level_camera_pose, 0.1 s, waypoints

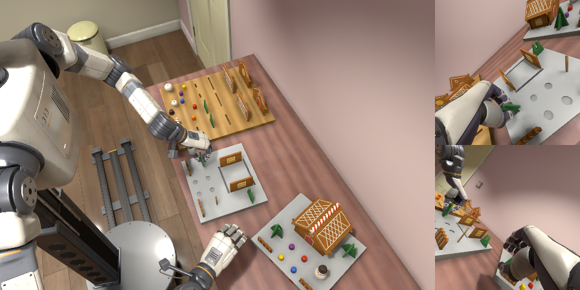R -33 959 361, 38 74 56, 43 -67 60, 30, tips 15 24 124, 21 69 126, 4 69 125, -12 70 122, -27 72 109. L -130 1010 673, 0 100 -3, -98 -1 -19, 1, tips 15 -39 124, 21 -56 124, 5 -54 123, -10 -40 66, -22 -39 59. Base. Camera 1070, -6 81 59, 100 7 0
R492740340538574556543433560030t500500500i500500500m500500500r500500500l500500500 L468752418500600497402499481001t500500500i500500500m500500500r500500500l500500500 B500500500

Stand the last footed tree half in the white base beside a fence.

Ri500499500r500501500 L468755418500600497402499481000t499489496i500505498m500505497
